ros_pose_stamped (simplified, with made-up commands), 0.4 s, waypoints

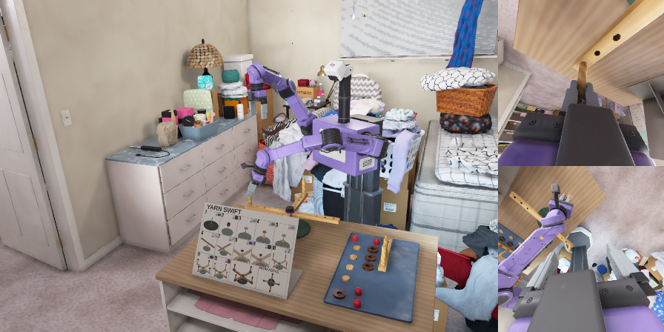R 495 -132 1339, 0 0 -100, 0 -100 0, 94. L 606 -79 962, 39 -20 -90, 45 89 0, 17. Base. Camera 1498 1486 1770, -47 -81 -34, -85 52 -6
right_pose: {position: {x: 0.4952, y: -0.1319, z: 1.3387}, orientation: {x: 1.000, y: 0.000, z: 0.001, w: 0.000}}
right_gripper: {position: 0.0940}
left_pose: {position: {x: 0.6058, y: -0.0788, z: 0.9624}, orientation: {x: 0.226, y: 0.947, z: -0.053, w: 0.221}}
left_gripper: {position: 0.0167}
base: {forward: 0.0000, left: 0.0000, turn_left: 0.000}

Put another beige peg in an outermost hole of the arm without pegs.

right_pose: {position: {x: 0.4974, y: -0.1322, z: 1.3378}, orientation: {x: 1.000, y: -0.001, z: 0.000, w: 0.000}}
left_pose: {position: {x: 0.6061, y: -0.0789, z: 0.9633}, orientation: {x: 0.226, y: 0.948, z: -0.054, w: 0.217}}
left_gripper: {position: 0.0267}
